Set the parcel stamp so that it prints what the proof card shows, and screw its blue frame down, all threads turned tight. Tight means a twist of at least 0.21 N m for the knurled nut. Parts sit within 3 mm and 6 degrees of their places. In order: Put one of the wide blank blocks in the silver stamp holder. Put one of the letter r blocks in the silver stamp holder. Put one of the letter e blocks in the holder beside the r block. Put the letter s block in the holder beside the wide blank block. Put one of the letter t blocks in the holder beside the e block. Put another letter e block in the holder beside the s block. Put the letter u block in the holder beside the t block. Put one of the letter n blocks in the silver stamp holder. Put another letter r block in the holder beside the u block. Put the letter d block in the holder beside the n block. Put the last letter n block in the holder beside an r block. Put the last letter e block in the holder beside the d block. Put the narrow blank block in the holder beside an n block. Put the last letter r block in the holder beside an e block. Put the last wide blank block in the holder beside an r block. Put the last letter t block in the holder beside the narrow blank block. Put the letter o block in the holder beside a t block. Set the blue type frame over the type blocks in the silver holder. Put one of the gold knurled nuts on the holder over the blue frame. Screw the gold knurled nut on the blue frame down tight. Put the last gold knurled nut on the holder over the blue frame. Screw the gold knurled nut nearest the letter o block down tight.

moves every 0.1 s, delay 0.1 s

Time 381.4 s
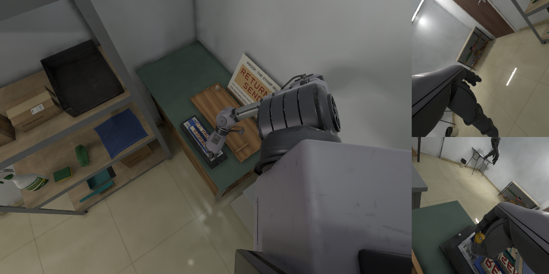C566 R514723327497600495447494415024t515524624i522560626m505566625r489540566l473538559e581618342 L465704169497594466596512526096t515512623i526395624m505394625r484394622l460398603e567641165 E417566

R500500501501509500500t502523494i499489495m500489496r500500497l500500497
R500500501500506500500t502526491i499486494m500487494
Rt502523493m500487495r500500497
Rt501518495i499488496m500488496r500500497l500500498
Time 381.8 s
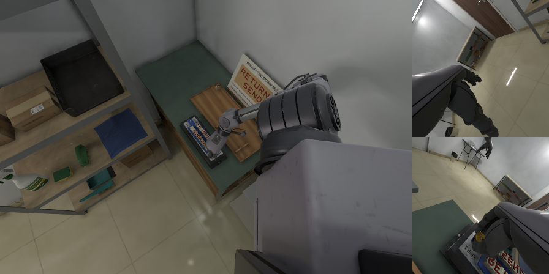C566 R514723327497600496439495421018t515529624i522560625m505564625r489540563l473538556e583617341 L465704169497594466596512526096t515512623i526395624m505394625r484394622l460398603e567641165 E417566

Rt501520494i499486495m500487495l500500498
Rt502523492m500486494r500500497l500500498
Rt502525491i499485494l500501498
R499500501500501500500r500501497l500501498
R499500502500506500500l500501498
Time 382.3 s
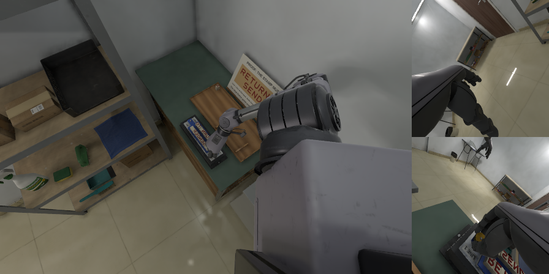C566 R514723327497600496439495421018t515529624i522559625m505564625r489540559l473538554e583617341 L465704168497594466596512526096t515512623i526395624m505394625r484394622l460398603e567641165 E417566

R498499502500513500500
R498499502501516500500t501524492r500501499l500501498
R498499503501516500500
R498499503500515501500
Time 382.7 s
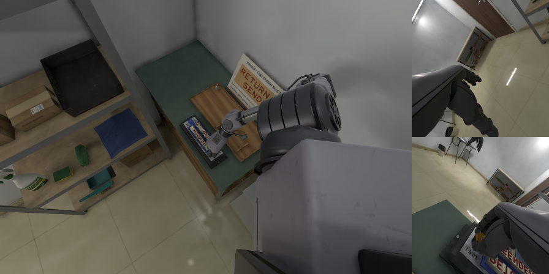C566 R514723327497600496425495434018t515529624i521559625m505564625r488542557l472539551e586615339 L466704168497594466596512526096t515512623i526395624m505394625r484394622l460398603e567641165 E417566

R498500503500515501500m500485494r500501499l500501500
R498500503501515500500
R499499504501514500500
R499499504501513500500
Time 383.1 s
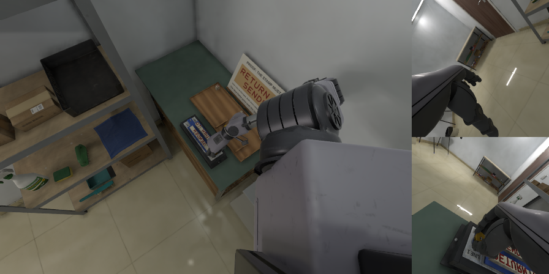C566 R514723327496600497414495450018t515529624i521559625m505564625r488543556l472540551e590616336 L465704168497594466596512526096t515512623i526395624m505394625r484394622l460398603e567641165 E417566

R499500504501512500500
R499500504501511501500
R500499504501510500500
R500499504501506500500
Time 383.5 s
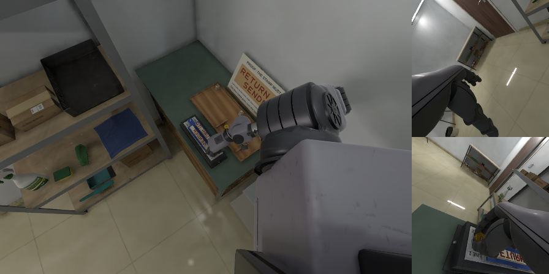C566 R514723327495600497406495466018t515529624i521559625m505564626r488543556l472540551e593617330 L465704168497594466596512526096t515512623i526395624m505394625r484394622l460398603e567641165 E417566

hold
hold
R500500503
R501500501i499487495m500484492
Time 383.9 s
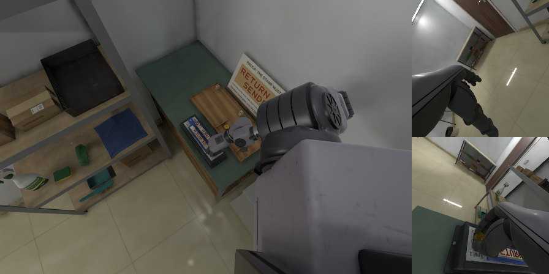C566 R514723327495600498404495471018t515529624i521559625m505564626r488543556l472540551e595618327 L465704168497594466596512526096t515512623i526395624m505394625r484394622l460398603e567641165 E417566

R501500500
R502499499500501500500t502518495i499490497m500488495
R502497499t501506499i500497499m500496499
R501495499t501500500i500501500m500500501
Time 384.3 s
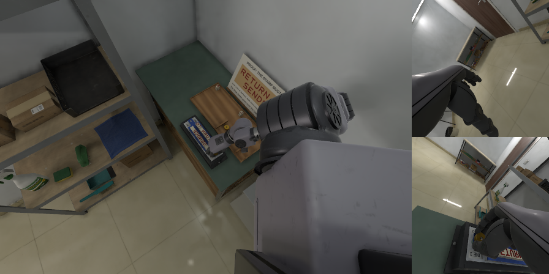C566 R514723327495600498404495471018t514529624i521558625m505565625r488543556l472540551e595618326 L465704169497594466596513526096t515512623i526395624m505394625r484394622l460398603e567641165 E417566

R501493500t501499500i500501500m500501500
R501493501t500499500i500502500
R500494502t500498500i500502500m500500499
R499496502t500496500i500505500m500503500r500499502l500499501
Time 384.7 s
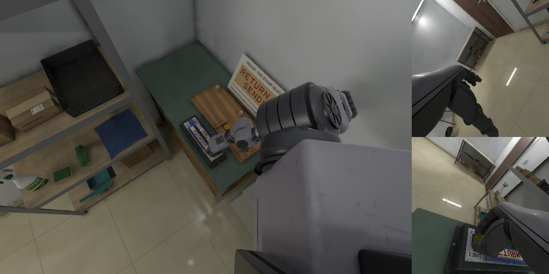C566 R514720326495600498404495472020t515528624i522559625m505566626r488543556l472540551e596617327 L465704169497594466596512526096t515512623i526395624m505394625r484394622l460398603e567641165 E417566

R499498502t500494500i501510500m500505499r500499505l500499504
Rt500496500r500497506l501497506
Rt500498500r500498506l501498506
Rr500499505
